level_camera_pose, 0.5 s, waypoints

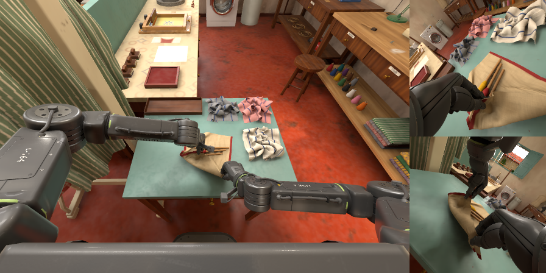R 73 581 232, -20 97 11, -17 -14 97, 0, tips 13 34 105, 20 41 105, 5 41 106, -9 36 47, -18 35 42. L -23 567 331, -6 98 -19, -29 -20 -94, 0, tips 13 -34 106, 22 -40 105, 7 -41 107, -9 -35 47, -18 -35 43. Base. Head 0 54. Camera 1440, 0 82 58, 100 0 0
R518645308480597511483486597000t500500500i500500500m500500500r500500500l500500500 L494642333494598481471480406000t500500500i500500500m500500500r500500500l500500500 B500500500 E500500

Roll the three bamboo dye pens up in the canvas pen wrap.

R519646307480597512483484597000t501516494i498494498m500493496l501499501 L488641326499600495455495411000t501484494i497506498m498508496r500499499l501501501 E501500
